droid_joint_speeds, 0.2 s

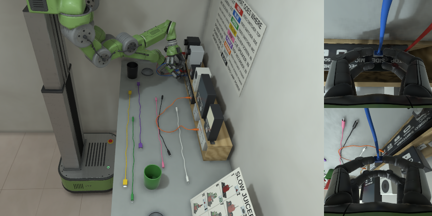R joints -37 30 51 18 15 -124 42, 599 44 197, 26 -39 -88, 83 56 0, 14, tips 18 -13 130, 18 17 131, -18 4 131, -18 -5 131. L joints 1 -15 51 45 10 -30 -86, 675 208 48, 83 0 -56, 0 100 0, 18, tips 18 17 131, 18 -17 131, -18 -16 130, -18 17 131. Torso joints 807. Base. Camera 318 -1247 1070, 12 73 -68, 99 -8 9

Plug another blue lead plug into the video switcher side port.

[0.00, 0.00, 0.00, 0.00, 0.00, 0.00, 0.00, 1.00, 0.000, 0.000, 0.000, 0.000, 0.000, 0.000, 0.000, 0.000, 0.000, 0.000, 0.000, 0.000, 0.03, 0.01, 0.01, -0.01, 0.12, -0.05, -0.07, 0.86, 0.000, 0.000, 0.000, 0.000, 0.000, 0.000, 0.000, 0.000, 0.000, 0.000, 0.000, 0.000, 0.000, 0.000, 0.000, 0.00]
